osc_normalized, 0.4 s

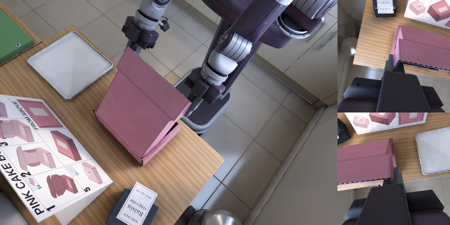R 525 -117 213, 56 0 -83, 1 -100 0, 7. L 524 131 213, 56 0 -83, 1 -100 0, 6. Base. Camera 794 222 782, -36 -20 -91, -67 73 11

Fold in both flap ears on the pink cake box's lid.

[-0.112, -0.006, -0.208, -0.005, -0.326, 0.002, 0.99, -0.112, 0.005, -0.214, -0.005, -0.329, -0.003, 1.00, 0.000, 0.000, 0.000]
